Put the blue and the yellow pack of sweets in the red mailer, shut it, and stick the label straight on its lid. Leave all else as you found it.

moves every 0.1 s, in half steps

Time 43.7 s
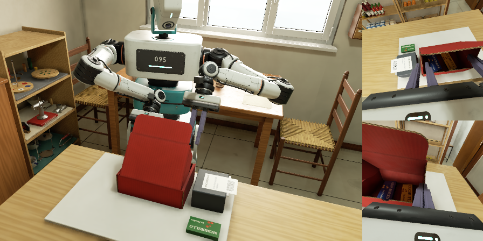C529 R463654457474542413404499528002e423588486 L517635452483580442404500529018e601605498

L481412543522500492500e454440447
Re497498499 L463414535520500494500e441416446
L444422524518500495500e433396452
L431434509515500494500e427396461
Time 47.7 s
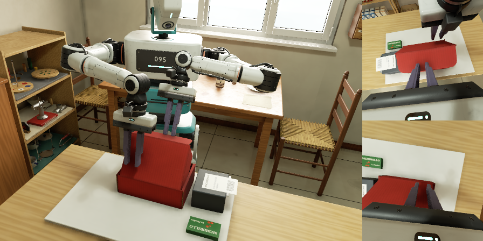C529 R467648432494598482405500530027e411578489 L496635459485587452404500529018e580587482

R558514492
hold
hold
hold
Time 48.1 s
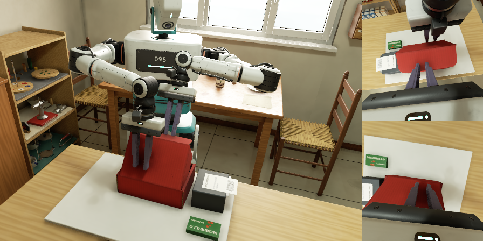C529 R474650431495599484404500530027e418580487 L496635459485587452404500529018e580587482

R501504504 L499518498
R502508510 L498534497
R502510510 L498540497e497512499
R504510509 L498540497
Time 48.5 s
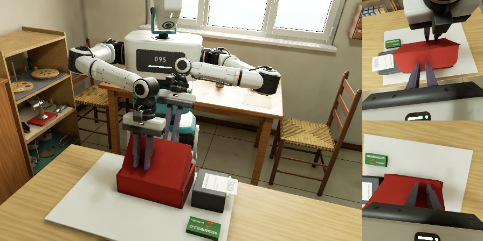C529 R475651432495598483405500530027e417581487 L496641458485587452404500529018e580589482

R504512509 L498540497497500499500
R504514512 L498540497494500502500
R504516512 L499538498492500503500
R504518512 L500536500491502504500
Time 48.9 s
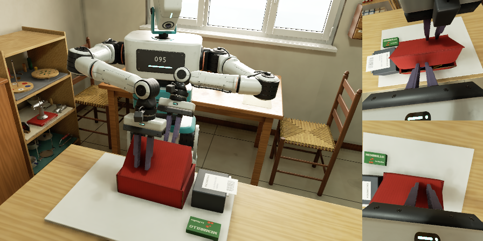C529 R475653434495598482405501530027e416581487 L496650458484584449404500529018e581594482

R504518512 L501536502488500504500
R504520512 L503536505488500504500
R504520509 L503534508486500505500
R504520509 L504526509486500505500
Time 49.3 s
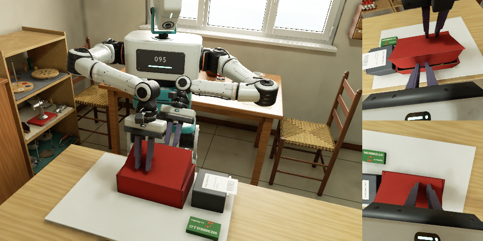C529 R476655435495598482405501530027e416582487 L496657460482579442404500530018e582600483

R503518508501500502500 L506498520500500500500
R502518506498500501500 L513466523512500496504
R502520506494500502500 L525446495514500500500
R502524506491500504500 L541440457512500506518
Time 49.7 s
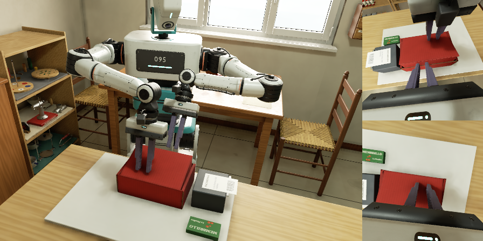C529 R476657436494598480405501530027e415582487 L499651462482582445405499530018e585597485

R502526503491500504500 L556450440513500515500e594472566
R501524502492498503500 L569462442515502521528e601484586
R501516502 L581476449515502526500e599496601
R500506500 L587488454517502527509
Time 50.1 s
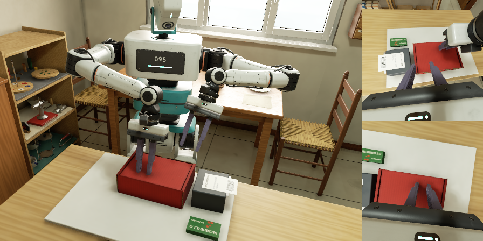C529 R476660437492596473404500529027e415583487 L517642449467584456407479529056e606593503

R499488503501500502500 L591500459519502528500
R494466509 L590508462519502528509
R483458529496500501500e475464510 L590514462518502529500
R473466548494500502500 L588518461518502529507
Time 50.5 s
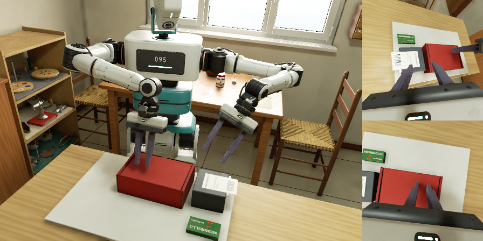C529 R474654441491595472404500529027e412578488 L537644441448580468415455526072e617595520

R468474559494500502500 L585520458518502529500
R466478560494502502500 L583524455518502529500
R469482550 L576526452519502528500
R477488538498500501500 L566528452518502526500
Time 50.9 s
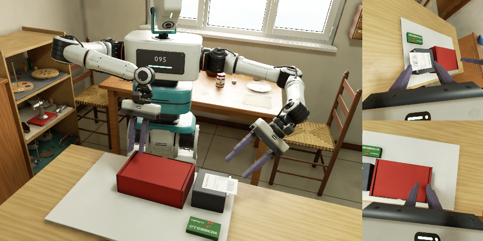C529 R467649453491594468404501530027e402573492 L554649431431569480428433519072e616598519

R488494521 L540520467511502516500
R496498508501500502500 L515508487
L501500497500500500500
hold
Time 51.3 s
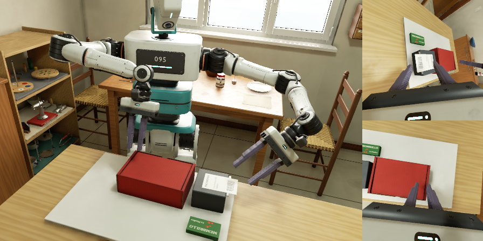C529 R466648454490594467404500529027e400572493 L557651428427566483432429517072e613601514

hold
L474524494
L450542488
L454538490
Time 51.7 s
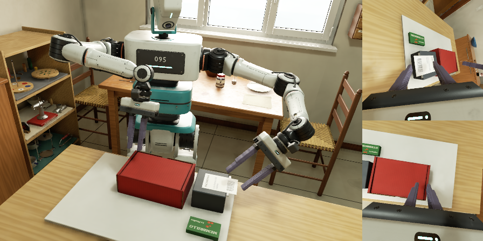C529 R466649454490594468404500529027e400572493 L551657426427566483432429517072e612603512

L477522494
L492508498
L497502499
hold
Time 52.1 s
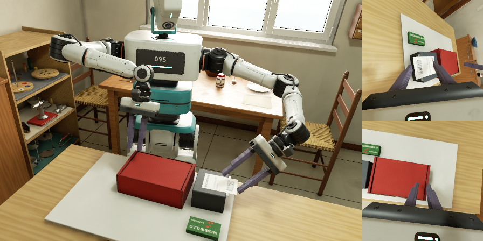C529 R466649454490594468404500529027e400572493 L549658426427566483432429517072e611604511

L500500500500500500460
L500500500500500500460
L500500500500500500460
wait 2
L500500500500500500460
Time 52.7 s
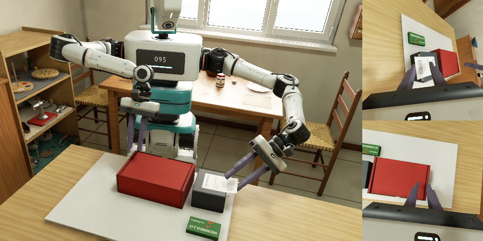C529 R466649454490594468404500529027e400572493 L550658425427567482431429517034e611604511

L492500503500502500466
hold
hold
hold
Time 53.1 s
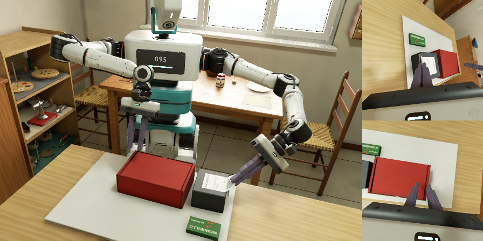C529 R466648454490594468404500529027e401572493 L550657425427566482431429517000e611604511

hold
hold
L477488506
L465462509
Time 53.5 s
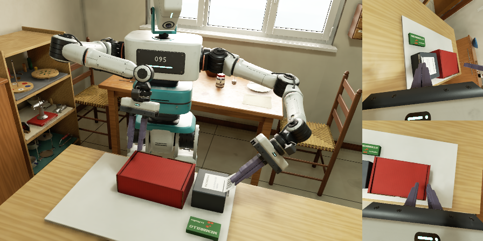C529 R466649454490594468404500529027e400572493 L550657426428567482431430517000e611603511

L455434512
L464424511
L467414508e502472499
L473414507e499472496
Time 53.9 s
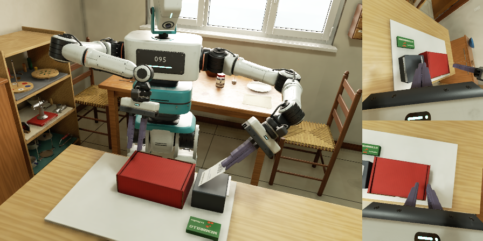C529 R466648454490594468404500529027e400572493 L541641428427567483431430518000e612599511

L485446506e498482494
L494482502
L500498500
hold
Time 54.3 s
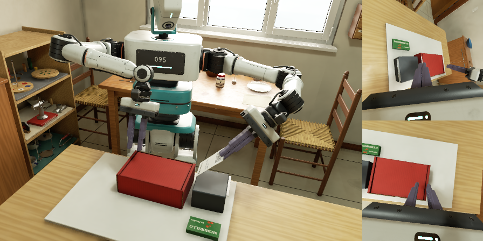C529 R466649454490594468404500529027e400572493 L539633428427567483431430517000e612596510

L494502502
L459504511500502500500
L420504521500504500500
L402506527500506500500
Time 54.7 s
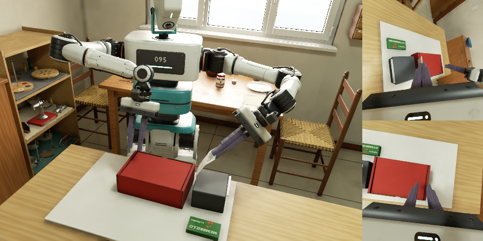C529 R466649454490594468404500529027e400572493 L530634431427567484432430518000e611597509

L401508530500508500500
L403508528
L402508527
L402510527e472496466
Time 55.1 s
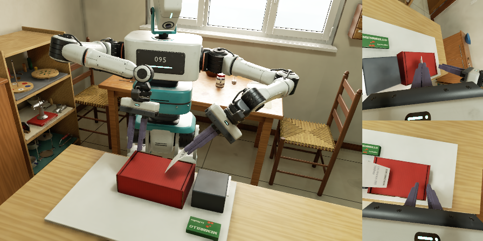C529 R466649454490594468404500529027e400572493 L508636437427567487432430521000e606597502

L406514526e468494464
L424522521
L447530515499502503500
R505502497 L482538505
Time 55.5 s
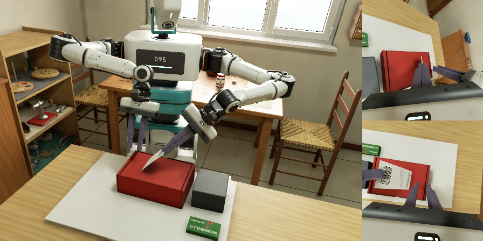C529 R466649454490594468404500529027e400572493 L491641441426567487433429521000e600598496

R510504490 L509540496500500500500
R525508476 L522542492
R539512461 L522542492500500500516
R546516454500502500500 L515546494
